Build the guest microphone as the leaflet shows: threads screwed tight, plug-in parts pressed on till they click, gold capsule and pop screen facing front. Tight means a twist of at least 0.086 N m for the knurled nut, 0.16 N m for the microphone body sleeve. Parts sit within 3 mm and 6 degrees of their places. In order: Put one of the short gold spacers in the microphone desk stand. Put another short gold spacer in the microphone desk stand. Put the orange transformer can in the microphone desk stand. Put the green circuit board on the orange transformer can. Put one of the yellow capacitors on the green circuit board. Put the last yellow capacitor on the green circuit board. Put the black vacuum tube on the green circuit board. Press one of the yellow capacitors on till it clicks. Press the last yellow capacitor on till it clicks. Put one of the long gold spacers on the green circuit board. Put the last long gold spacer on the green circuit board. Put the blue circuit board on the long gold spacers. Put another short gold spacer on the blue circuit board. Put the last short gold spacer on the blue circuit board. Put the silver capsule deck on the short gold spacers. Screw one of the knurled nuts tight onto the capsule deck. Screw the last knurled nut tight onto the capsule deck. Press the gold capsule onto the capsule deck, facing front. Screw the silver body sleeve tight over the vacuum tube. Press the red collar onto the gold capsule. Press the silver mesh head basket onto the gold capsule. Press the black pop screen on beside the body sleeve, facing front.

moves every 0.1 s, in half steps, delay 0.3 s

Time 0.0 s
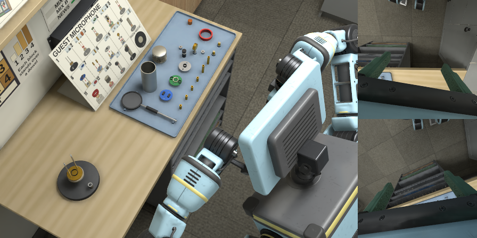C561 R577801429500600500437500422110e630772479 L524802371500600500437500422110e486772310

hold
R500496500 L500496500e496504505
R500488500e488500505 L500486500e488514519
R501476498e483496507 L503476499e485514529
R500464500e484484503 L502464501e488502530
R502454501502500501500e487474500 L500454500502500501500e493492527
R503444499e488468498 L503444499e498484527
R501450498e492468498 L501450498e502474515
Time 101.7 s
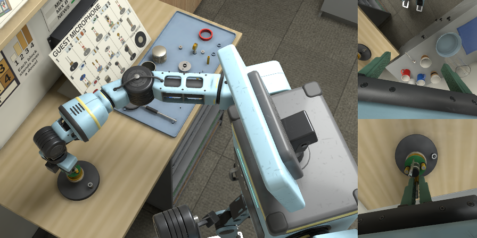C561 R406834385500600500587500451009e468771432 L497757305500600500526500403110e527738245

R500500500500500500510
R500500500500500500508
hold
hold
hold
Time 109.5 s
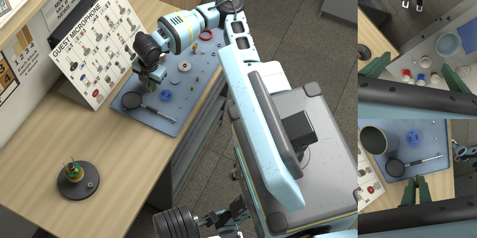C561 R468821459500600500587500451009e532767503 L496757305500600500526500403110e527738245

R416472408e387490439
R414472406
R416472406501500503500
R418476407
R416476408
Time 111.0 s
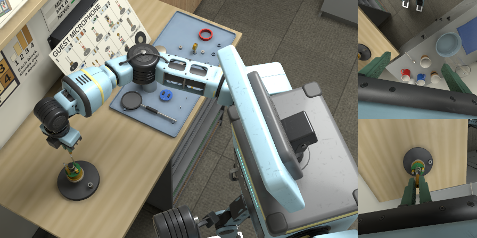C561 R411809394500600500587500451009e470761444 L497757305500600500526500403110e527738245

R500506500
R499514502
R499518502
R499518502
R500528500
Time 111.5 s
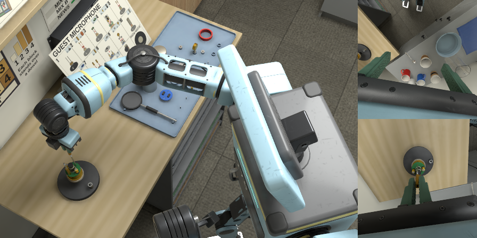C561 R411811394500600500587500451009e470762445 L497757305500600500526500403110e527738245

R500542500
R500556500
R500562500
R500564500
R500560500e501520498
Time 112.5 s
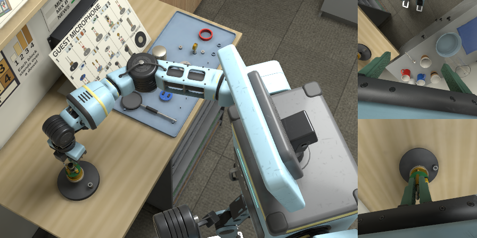C561 R411834394500600500587500451009e470772445 L497757305500600500526500403110e527738245

hold
R499500502500500500510
R499500502500500500508
hold
hold
hold
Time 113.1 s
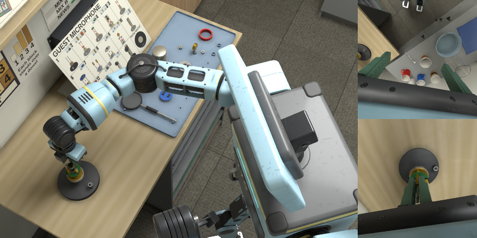C561 R411834395500600500587500451018e470773445 L497757305500600500526500403110e527738245

hold
R501464498
R501426498
R501396498
R507400504501502498500
R530440532500516500500
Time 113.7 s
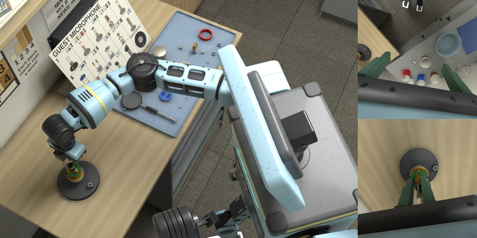C561 R411826394500600500587500451017e470769445 L496757305500600500526500403110e527738245

R553488565500534500500e533492588
R570520589500542500500e548504607
R579528596500546500500e561510612
R580534592500548500500
R581538590499548497540
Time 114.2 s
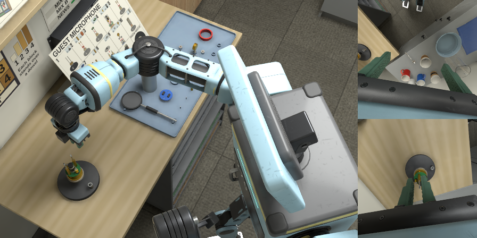C561 R420814406499600500576501435017e476764461 L496757305501600500526500403110e527738245

R580536592499548497540
R579536594501548498540
R579536594501546498535
R578536592500546500500
R578536592500546500500
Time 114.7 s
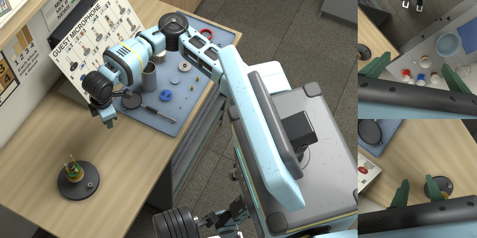C561 R441823432500600500540500408051e497768486 L496757305500600500526500403110e527738244

R578538592500546500500
R577540589500544500500
R577542589500544500500
R577544589501544498500e603488524
R575546587501544498500e596492516
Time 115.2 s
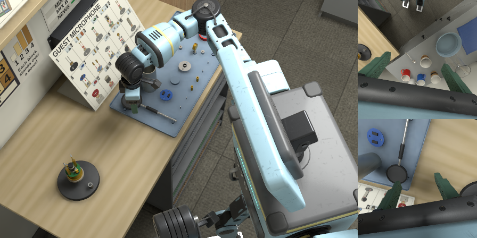C561 R462833457499600500498500400071e525767502 L497757305500600500526500403110e527738245

R566548577500540500500
R555550566500532500500
R537544543500522500500
R521536526500512500500
R509520511
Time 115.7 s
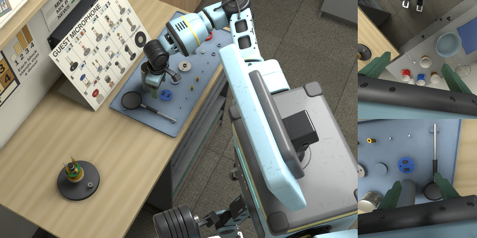C561 R480846479500600500461500408071e548764506 L497757305500600500526500403110e527738245

R503506503500502500500
R500500500
hold
R500504500
R503522499
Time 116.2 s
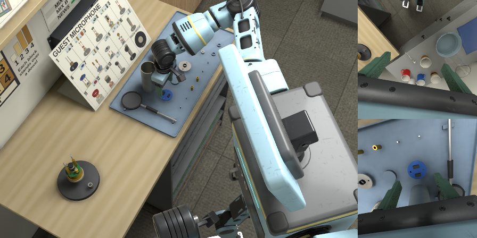C561 R483851482500600500455500411071e550764506 L497757305500600500526500403110e527738245

R503542497
R503552499
R502552501502502501500
R502540501
R501526498500500500500
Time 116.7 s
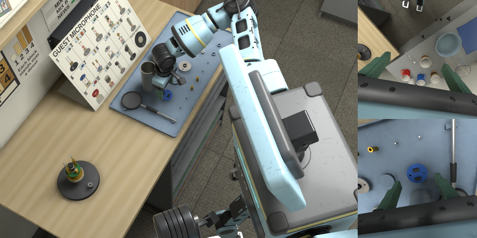C561 R483859482500600500455500411071e546764505 L497757305500600500526500403110e527738245

R500514500
hold
hold
R500498500500500500460
R500498500500500500460
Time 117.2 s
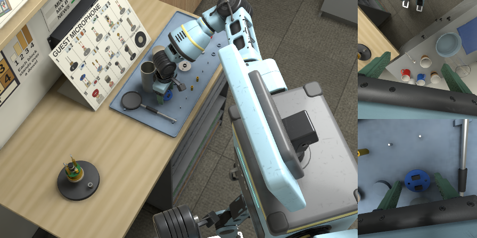C561 R484865482500600500455500411071e543765505 L497757305500600500526500403110e527738245

R500500500500500500460
R500500500500500500460
R500500500500500500490
R500500500500500500490
R500500500500500500490
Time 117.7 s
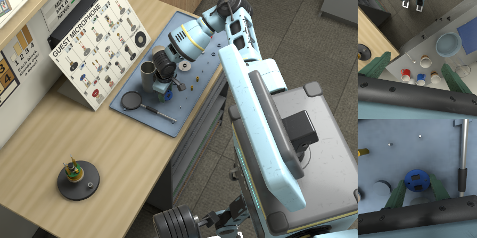C561 R484865482500600500455500411051e543765505 L497757305500600500526500403110e527738245

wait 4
R500486500
R497472495e516502501
R485454468
R471442440
R457438417
R452444407500502500500
R449448402
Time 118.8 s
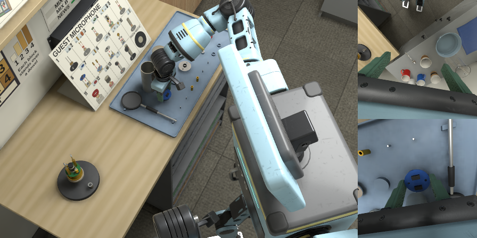C561 R481856475500600500455500411051e543766505 L497757305500600500526500403110e527738245

R448448400
R445450401
R438450403
R433452407500502500500
R430454411e401496448
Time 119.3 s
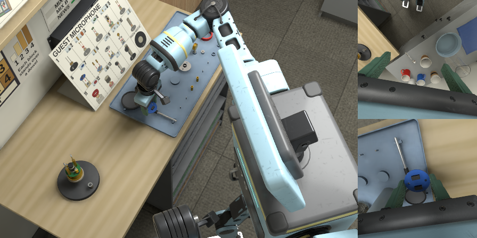C561 R467841449500600501454501411051e523769501 L497757305500600500526500403110e527738245

R425454413e404488440
R423454417
R420458420
R416456421499502502500
R413458424
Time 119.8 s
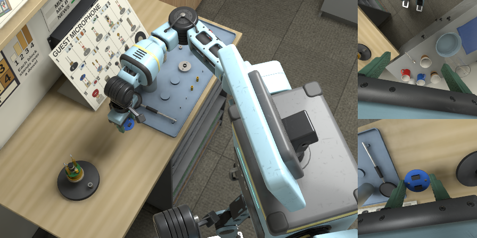C561 R448828425501600501453501412051e496768485 L497757305500600500526500403110e527738245

R410460426e432482409
R408464425e439480401
R410468427499500502500e447482395
R417478432e455488396
R428494442499502502500e465496405
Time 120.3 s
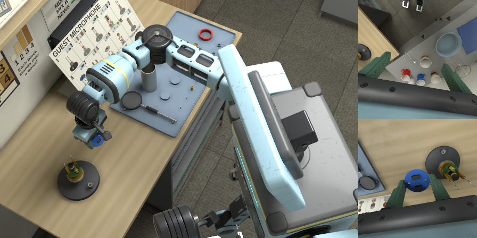C561 R425817404501600501452501412051e477764461 L497757305500600500526500403110e527738245

R449514461
R469522480
R487518496
hold
hold
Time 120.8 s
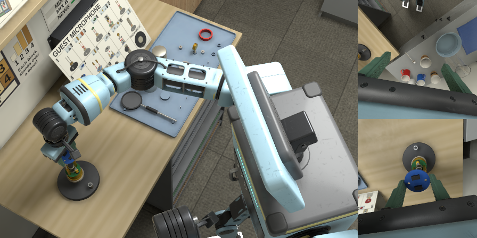C561 R409817390500600500451500413051e469763439 L496757304500600500526500403110e527738245

hold
R499502502
R499504504
R499510504
R499514502
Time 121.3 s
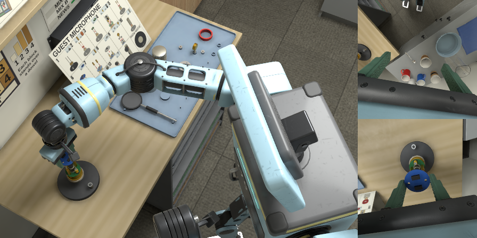C561 R408818390500600500451500413051e469764439 L497757305500600500526500403110e527738245

R499518502
R499522502
R500536500
R500548500
R500544500
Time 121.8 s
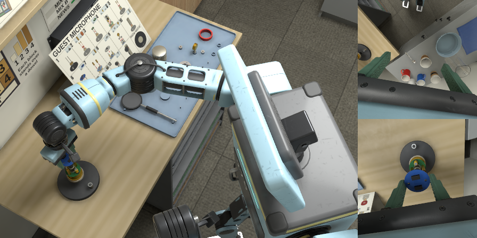C561 R408822390500600500451500413051e469766439 L497757305500600500526500403110e527738245

R498528499
R500512500
R500504500
hold
hold
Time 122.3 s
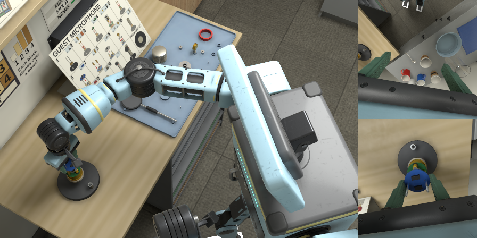C561 R408831390500600500451500413051e469771439 L497757305500600500526500403110e527738245

R500500500500500500510
R500500500500500500508
hold
hold
hold
hold
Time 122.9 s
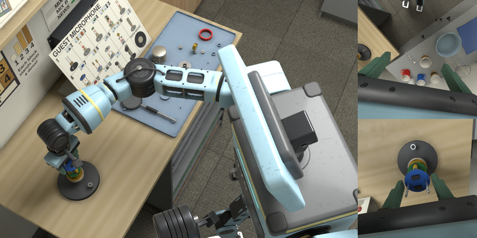C561 R408831390500600500451500413059e469771439 L497757305500600500526500403110e527738245

R500472500
R500442500
R501420498e501456498
R507420504
R533446529
R561484559
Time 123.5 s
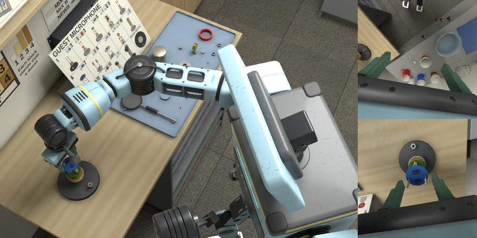C561 R408820390500600500451500413059e469765439 L497757305500600500526500403110e527738245

R578508579
R588518586
R590524587e564508610
R590526587501500498467e572506604
R589528585e577508594
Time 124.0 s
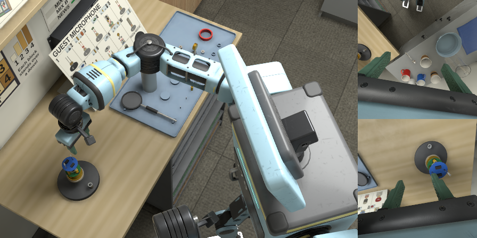C561 R424815406499600500451500413059e477764462 L496757305500600500526500403110e527738245

R591530585
R590528587
R592532588
R590530587
R589530585
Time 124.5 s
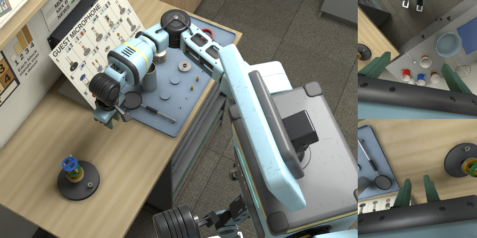C561 R447822430499600500451500413026e499766488 L497757305500600500526500403110e527738245

R589532583
R587532584
R587532584e625500529
R589534585
R589536583
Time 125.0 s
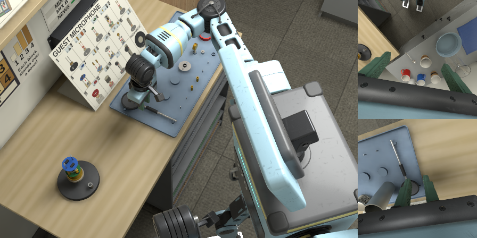C561 R471831453499600500451500413026e530767503 L497757305500600500526500403110e527738245

R587536584
R585538581e613488487
R585542581e605490481
R576544572e582490480
R564544562e560490483
